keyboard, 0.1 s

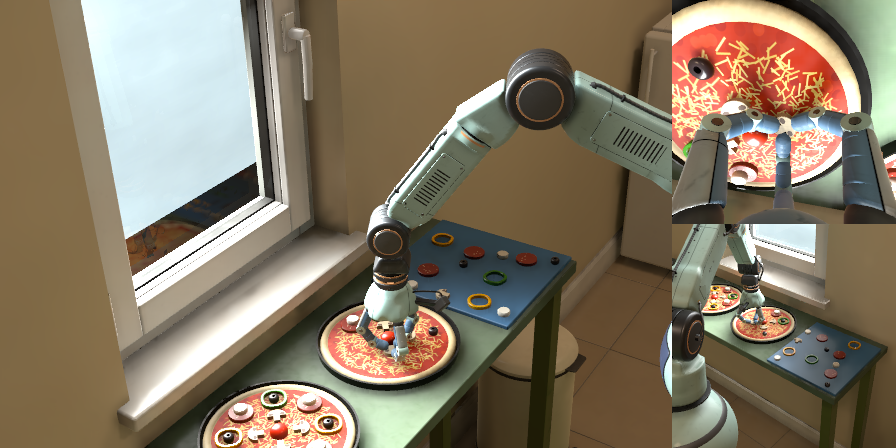R 48 1077 1406, 0 100 0, -71 0 -70, 15, tips 0 -14 132, 16 8 132, -13 7 132. Base. Camera 1097, -3 50 87, 100 5 0

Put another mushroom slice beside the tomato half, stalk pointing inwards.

> r7 z3 thumb 0 -1 0 index 2 1 -1 middle -2 2 0
